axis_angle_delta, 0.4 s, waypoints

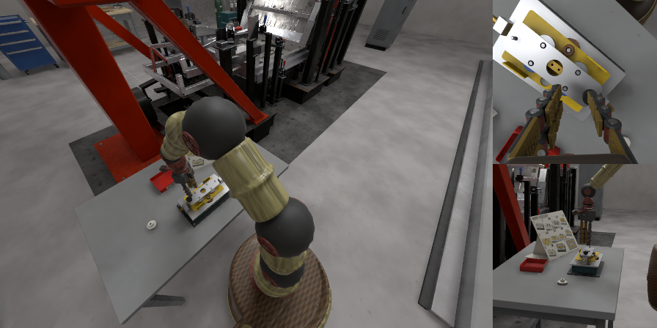R 554 55 175, 0 -2 -100, -70 71 -1, 39. Base. Camera 35 142 922, 47 -42 -77, -66 -75 0

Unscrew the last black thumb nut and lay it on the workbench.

position: -0.8 3.2 -2.1; rotation: 0.04 -0.02 -1.00 22.3
base: 0.0 0.0 0.0
